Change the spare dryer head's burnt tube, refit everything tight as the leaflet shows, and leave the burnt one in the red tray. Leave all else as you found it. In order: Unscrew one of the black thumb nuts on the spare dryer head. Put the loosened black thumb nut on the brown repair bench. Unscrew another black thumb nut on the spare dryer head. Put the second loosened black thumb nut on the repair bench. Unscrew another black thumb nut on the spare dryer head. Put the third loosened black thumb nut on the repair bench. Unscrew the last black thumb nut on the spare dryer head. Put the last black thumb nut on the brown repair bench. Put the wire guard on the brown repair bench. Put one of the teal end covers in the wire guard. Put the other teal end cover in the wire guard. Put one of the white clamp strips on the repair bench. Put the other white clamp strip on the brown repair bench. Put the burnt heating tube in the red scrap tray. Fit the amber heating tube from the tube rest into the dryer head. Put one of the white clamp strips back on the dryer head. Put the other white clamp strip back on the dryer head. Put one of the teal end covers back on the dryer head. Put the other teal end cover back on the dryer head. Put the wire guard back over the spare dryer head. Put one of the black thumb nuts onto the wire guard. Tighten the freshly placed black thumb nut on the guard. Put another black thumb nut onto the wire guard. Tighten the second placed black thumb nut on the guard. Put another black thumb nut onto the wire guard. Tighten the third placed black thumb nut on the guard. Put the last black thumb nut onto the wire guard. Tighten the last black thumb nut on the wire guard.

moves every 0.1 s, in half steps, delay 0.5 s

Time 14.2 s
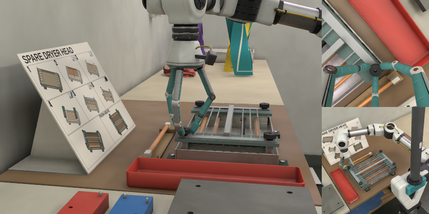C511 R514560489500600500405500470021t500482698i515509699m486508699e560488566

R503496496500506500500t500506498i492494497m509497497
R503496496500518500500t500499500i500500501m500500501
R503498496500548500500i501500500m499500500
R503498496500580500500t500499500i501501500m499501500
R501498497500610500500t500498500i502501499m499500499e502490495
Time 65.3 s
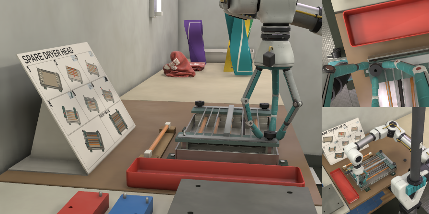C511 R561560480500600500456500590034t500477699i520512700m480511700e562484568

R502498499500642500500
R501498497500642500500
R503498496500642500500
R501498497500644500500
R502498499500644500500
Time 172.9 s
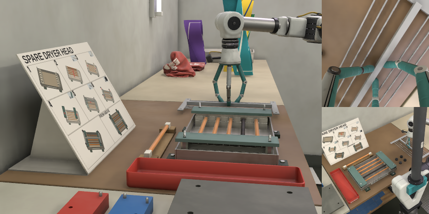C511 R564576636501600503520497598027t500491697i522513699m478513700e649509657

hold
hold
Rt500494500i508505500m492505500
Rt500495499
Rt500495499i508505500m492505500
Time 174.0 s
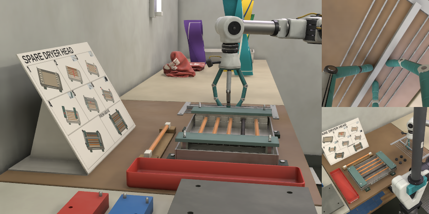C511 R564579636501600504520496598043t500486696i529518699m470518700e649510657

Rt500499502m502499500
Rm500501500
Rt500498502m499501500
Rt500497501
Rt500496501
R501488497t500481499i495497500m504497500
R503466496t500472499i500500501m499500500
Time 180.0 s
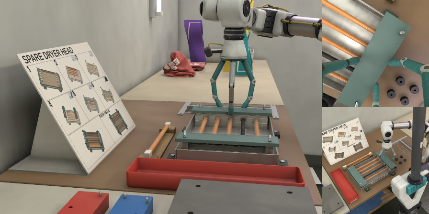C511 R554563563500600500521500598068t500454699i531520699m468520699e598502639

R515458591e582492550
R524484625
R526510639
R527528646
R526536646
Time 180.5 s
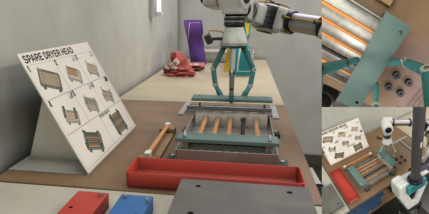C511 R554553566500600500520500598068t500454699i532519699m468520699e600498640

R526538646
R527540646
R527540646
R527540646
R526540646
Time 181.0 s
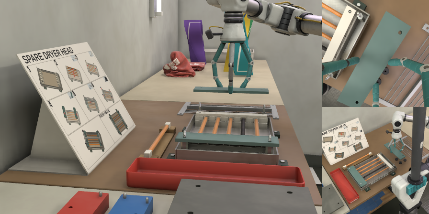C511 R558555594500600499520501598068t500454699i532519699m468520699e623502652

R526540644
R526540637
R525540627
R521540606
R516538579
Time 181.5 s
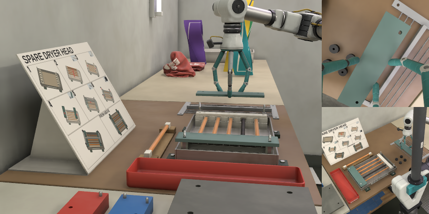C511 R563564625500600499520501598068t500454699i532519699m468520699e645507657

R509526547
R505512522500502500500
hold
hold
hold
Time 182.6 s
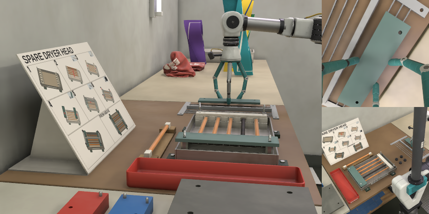C511 R568575654500600499521501598068t500454699i532519699m468520699e657510657

hold
hold
hold
Rt500512499i498493499m502493499
Rt500504500i499497500m500497500
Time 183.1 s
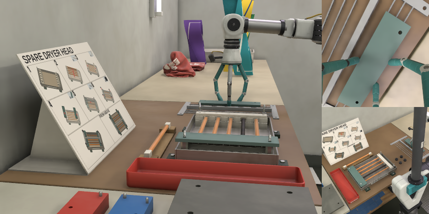C511 R568578654499600499521501598068t500454699i532519699m468520699e658510657

Rt500499500i501500500m499500500
Rt500499500i501501500m499501500
Rt500499500i502501500m498501500
Rt500498500i503501500m497501500
Rt500495500i507503500m493503500
Rt500493500i511505500m489505500
Rt500496500m491504500
Rt500500501
Rt500503500
Rt500503500
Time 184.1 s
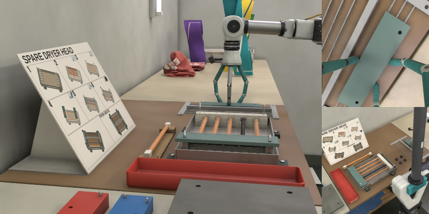C511 R568579654499600499521501598074t500451699i534521699m466522699e658511657

R501492497
R501474497
R500450491
R495428464e487484502
R488418428
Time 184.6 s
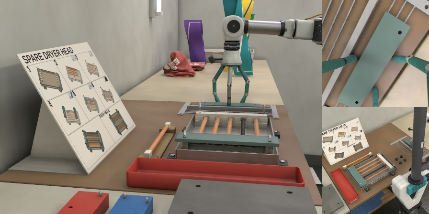C511 R568579654499600499521501598090t500447700i544526699m456526699e658511657

R481428388
R476446362
R473466347
R472480341
R473486338e411488489
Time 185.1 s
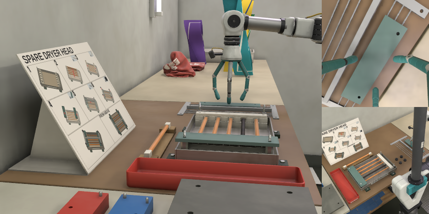C511 R568571651499600499521501598090t500448700i544526699m456526699e656509658

R472488337e401484483
R472488337
R472488337
R472490337
R472490337
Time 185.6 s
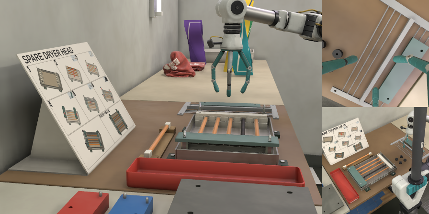C511 R562562623499600500521500598090t500448700i544526699m456526699e641506656

R472488337e371484438
R472488337500498500500e374478430
R472488337
R472488339
R473488338
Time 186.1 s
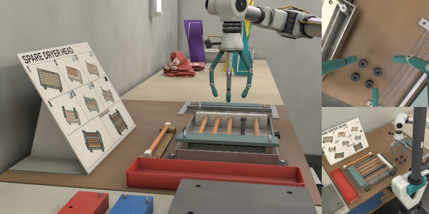C511 R556560589499600500521500598090t500448700i544526699m456526699e615503649

R473488338
R472488337e401482382
R472488337498500501500e409484376
R472490337e420482370
R472490337
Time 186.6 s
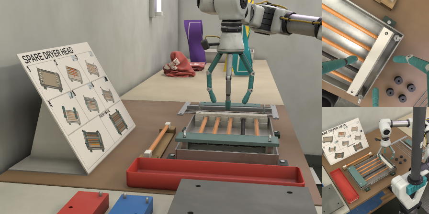C511 R550558555500600501521499598090t500448700i544526699m456526699e588499630

R472490339
R474490345
R478492365
R483492392
R490494433
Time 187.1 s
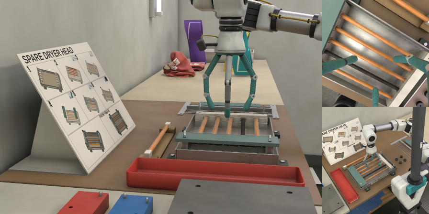C511 R544556522500600500521500598090t500448700i544526699m456526699e568494602

R496496466
hold
hold
hold
R502514499
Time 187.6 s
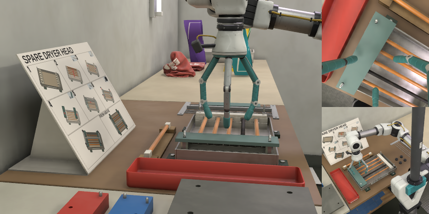C511 R539555493500600500521500598090t500448700i544526699m456526699e561492578

R502530499
R502540499
R501540497
R501536497
R501530497
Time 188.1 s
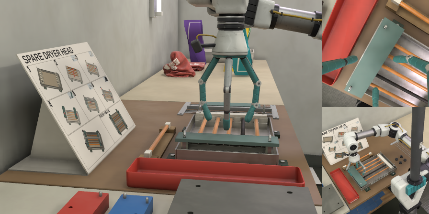C511 R539555491500600500521500598090t500448700i544526699m456526699e561493577

R501520497
hold
hold
hold
hold
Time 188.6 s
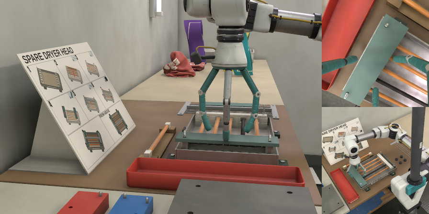C511 R539563491500600500520500598090t500448700i544526699m456526699e560497577

Rt500506500i495497500m505497500
Rt500511500i490494500m509494500
Rt500503500i495497500m505497500
Rt500507499i491494499m510494499
Rt500511498i488491498m513491498
hold
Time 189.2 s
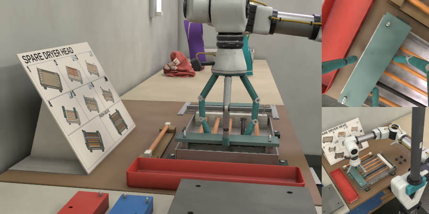C511 R539565491500600500521500598088t500450700i544526699m457526699e560498577

Rt500515498i489491498m510490498
Ri492490498m507490498
Rt500514499i493490499m506489499
Ri495489499
hold
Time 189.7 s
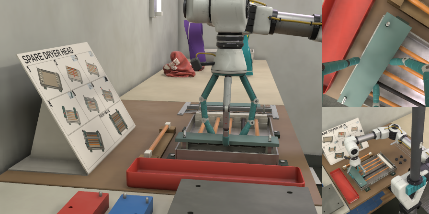C511 R539565491500600500521500598068t500455699i532521699m468521699e560498577

Rt500514498i495489498m506488498
hold
Ri496489498m504488498
R501490497
R501476497
R503464496i497489499m503489499
R503456496
R503448501
R503436510
R508432538
R517436581
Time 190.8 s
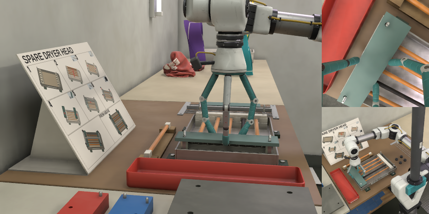C511 R539563491500600500521500598068t500454699i532520699m468520699e560496577

R525450620
R529472645
R532488654
R531500657
R531504657e578518640
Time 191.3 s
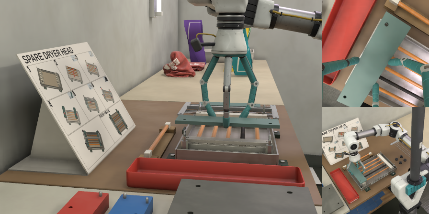C511 R539552495499600500520500598068t500454699i532520699m468520699e562490582

R531506657
R531506657
R531506657
R531506657
R531504657
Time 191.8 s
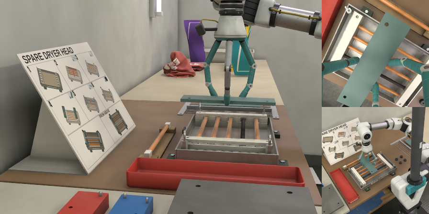C511 R545548529499600499520501598068t500454699i532520699m468520699e574492612

R531504657e626524593
R533504656e630520582
R533506656e634518573
R531506657
R530508655
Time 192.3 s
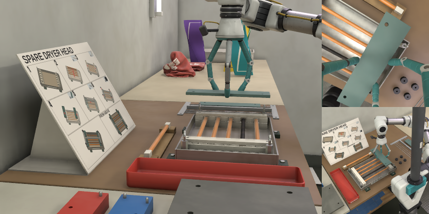C511 R550549559499600499520501598068t500454699i532520699m468520699e596497637

R529510654
R530524642
R526546626
R521568602
R516584575
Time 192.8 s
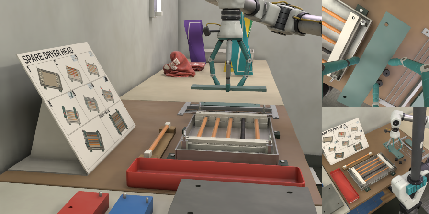C511 R556551593499600499520501598068t500454699i532520699m468520699e622502652

R510588546
R507586526
R503566510
R504538503
hold
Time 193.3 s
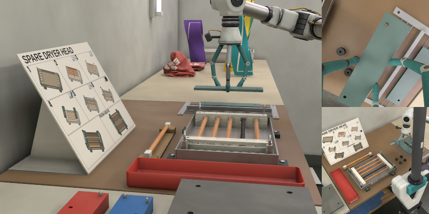C511 R561560620500600499520501598068t500454699i532520699m468520699e641507657

hold
hold
R501498497
R501500497
R501508497
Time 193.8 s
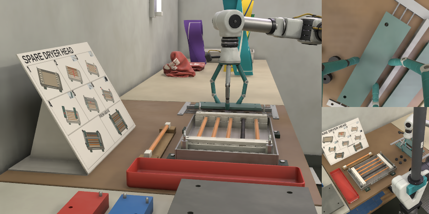C511 R562575625500600500520500598068t500454699i532520699m468520699e645511657

R503516496
R503518496
R503514496
R501506497
hold
R501498497
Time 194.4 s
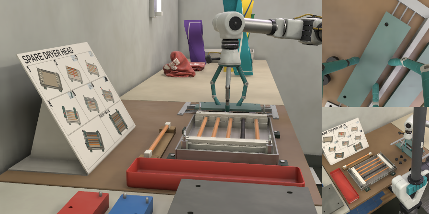C511 R562576625500600500521500598068t500454699i532520699m468520699e645511657

hold
hold
R501498497t500508499i499495499m502494499
Rt500499500i500500501m500500501
Ri501500500m499500500
Rt500499500i502501500m498501500
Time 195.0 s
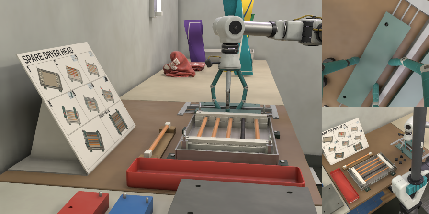C511 R562579625500600500521500598070t500452699i533520699m467520699e645511657

Rt500499500i502501500m498501500
Rt500498500i503501500m497501500
Rt500493500i510505500m490505500
Rm488505500
Rt500497500i508504500m491504500
Rt500502500i503501500
Rt500504500m500501500
Rm501500500
R501484497e503490501
R501464497
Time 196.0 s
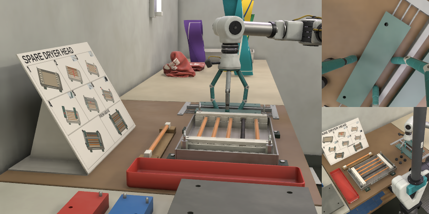C511 R562579625500600500521500598091t500445699i542525699m456525699e645512657

R499438480
R495418451
R489416413
R484428380
R482448359
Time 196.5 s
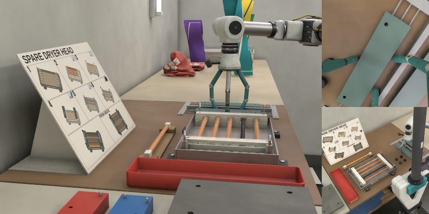C511 R562578625499600500521500598090t500449699i544526699m456526699e645510657

R480464346
R480474342e388484465
R480478339e382478455
R480478342
R482478343
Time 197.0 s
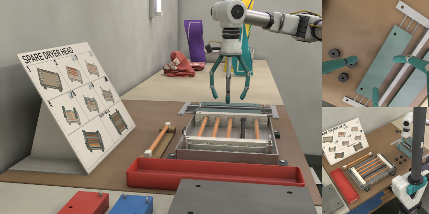C511 R560564611499600500521500598090t500449699i544526699m456526699e633507655

R482482356
R485484379
R490488415
R498492452
hold
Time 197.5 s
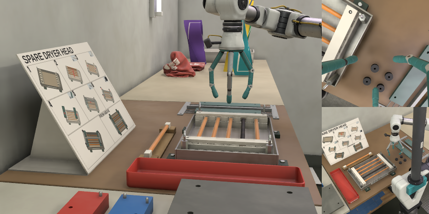C511 R555559579499600500521500598090t500449699i544526699m456526699e607502645

hold
hold
R501498497
R501500497t500503500i498498500m502498500
R501514497t500509500i493495500m507495500
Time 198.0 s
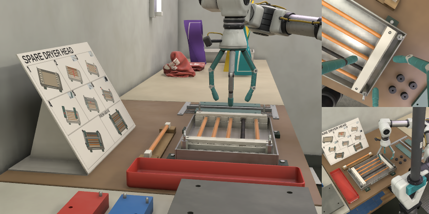C511 R553556559500600500521500598090t500449699i544526699m456526699e594500635

R501530497t500512500i490494500m510494500
R501538497t500512500i490494500m510494500
R501538497t500504500i496498500m504498500
R501534497t500505499i494497499m506497499
R501530497500500500500t500502500i498499500m502499500e509510509
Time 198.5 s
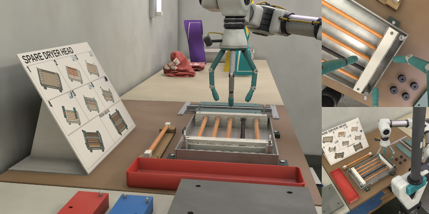C511 R553557558499600500521500598084t500452699i542524699m458524699e594501635

R501520497t500504500i496498500m504498500e508504507
Ri497498500m503498500e505504504
Rt500507499i491495499m509495499
Rt500501500i499500500m501499500
hold
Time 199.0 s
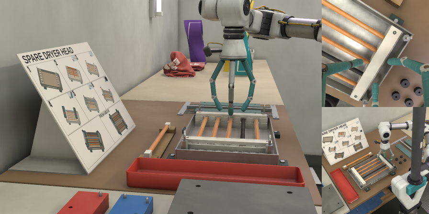C511 R553565558500600500520500598059t500464699i531518699m469518699e594504636

Rt500497501m496502501
Rt500505501i495497501m505497501
Rt500511500i491494500m510494500
Rt500512500i490494500m511494500
Rt500503499i497498499m504498499
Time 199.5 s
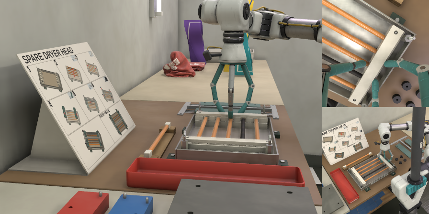C511 R553566558500600500520500598050t500468699i527516699m473516699e594505636

Rt500505498i493496498m507495497
Rt500508497i491494497m508494496
Ri492494497
Rt500509498i494494498m507493498
Ri496494499m505493499
